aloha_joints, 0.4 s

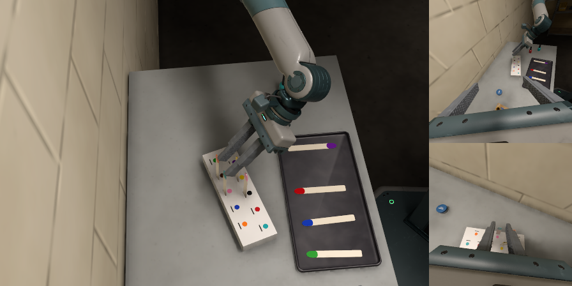R joints 74 71 -99 138 -153 82 98, 532 -396 162, 60 -23 -77, -35 -94 0, 30. L joints 69 21 -43 81 -82 85 -45, 688 -9 375, -5 -79 -62, -99 10 -5, 128. Torso joints 830. Camera 912 35 1144, -34 -42 -84, -74 67 -4
[1.206, 0.367, -0.752, 1.408, -1.437, 1.480, -0.787, 1.00, 1.295, 1.234, -1.735, 2.415, -2.664, 1.426, 1.714, 0.23, 0.830]

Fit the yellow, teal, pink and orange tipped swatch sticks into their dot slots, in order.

[1.206, 0.367, -0.752, 1.406, -1.437, 1.480, -0.788, 1.00, 1.262, 1.223, -1.744, 2.382, -2.702, 1.399, 1.725, 0.23, 0.830]
